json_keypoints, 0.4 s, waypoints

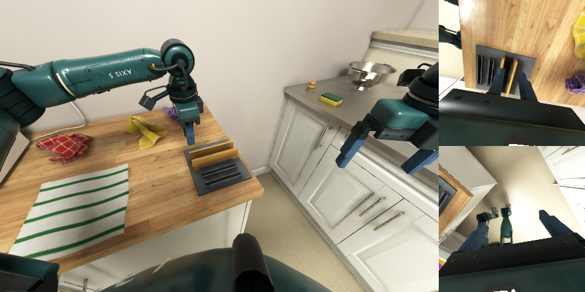R 361 -255 348, 0 -1 -100, 1 -100 1, 110. L 468 152 283, 1 1 -100, 87 50 1, 30. Base. Head 8 42. Camera 112 12 581, 73 10 -67, 14 -99 0
{"right": {"points": [360.2, -254.8, 468.3, 360.1, -190.5, 348.0, 361.2, -320.4, 348.7]}, "left": {"points": [467.4, 150.9, 403.1, 489.9, 164.6, 283.4, 446.3, 139.3, 282.9]}, "base": [0.0, 0.0, 0.000], "head": [0.141, 0.735]}

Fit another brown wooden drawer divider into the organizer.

{"right": {"points": [360.1, -254.8, 468.3, 360.0, -190.4, 348.0, 361.1, -320.4, 348.7]}, "left": {"points": [480.2, 75.6, 360.5, 503.1, 89.1, 240.8, 459.5, 63.8, 240.2]}, "head": [0.144, 0.733]}
